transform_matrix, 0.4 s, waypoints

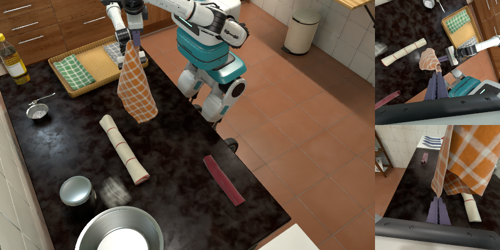R 466 94 894, 15 75 -64, 98 -20 0, 2. L 485 161 1203, -9 -26 -96, -41 -87 27, 2. Base. Camera 912 1071 1897, -38 -52 -77, -81 59 0
right matrix: 0.127 0.980 0.151 0.466 0.631 -0.197 0.750 0.094 0.765 0.000 -0.644 0.894; gripper: 0.002
left matrix: 0.907 -0.411 -0.093 0.485 -0.421 -0.869 -0.260 0.161 0.026 0.275 -0.961 1.203; gripper: 0.002
base: 0.000 0.000 0.000

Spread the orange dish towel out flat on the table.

right matrix: 0.124 0.980 0.154 0.468 0.661 -0.197 0.724 0.085 0.740 0.012 -0.673 0.899; gripper: 0.000
left matrix: 0.939 -0.331 -0.095 0.488 -0.344 -0.896 -0.280 0.173 0.008 0.296 -0.955 1.203; gripper: 0.000
